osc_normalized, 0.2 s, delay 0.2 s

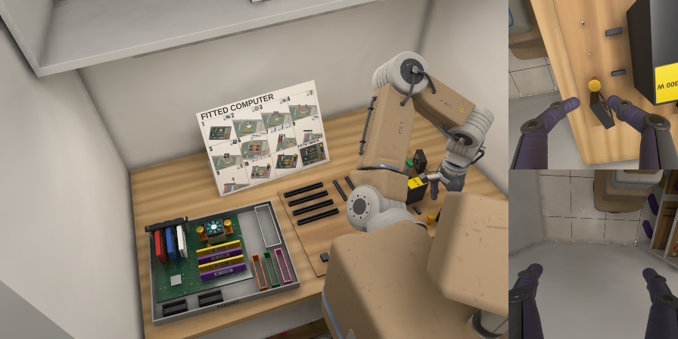R 405 -243 380, 0 0 -100, 0 100 0, 126, tips 0 -74 146, 0 74 147. L 335 394 116, 0 -1 -100, 15 99 -1, 35, tips 0 26 146, 0 -25 146. Base. Camera -288 -100 1006, 14 67 -73, 95 -29 -9

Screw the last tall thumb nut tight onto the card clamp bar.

[0.000, 0.000, 0.000, 0.000, 0.000, 0.000, -1.00, 0.000, 0.000, 0.000, 0.000, 0.000, 0.000, -0.019, 0.012, -0.118, 0.000, 0.000, 0.000, 0.44, 0.000, 0.000, 0.000, 0.000, 0.000, 0.000, 0.000, 0.000, 0.000]
